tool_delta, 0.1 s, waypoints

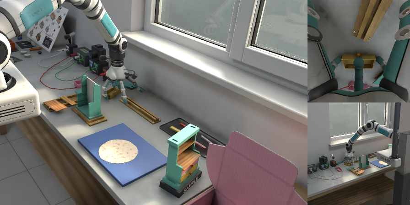R -134 672 1325, 0 100 0, -99 0 -12, 119, tips 0 -120 127, 111 -36 130, 36 49 146, 13 -17 94, -58 -19 147. Base. Camera 1461, 3 47 88, 100 -7 0

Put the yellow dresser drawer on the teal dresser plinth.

R501500499500500501481t500498498i500500500m491488500r500500500l515505500 B501500500
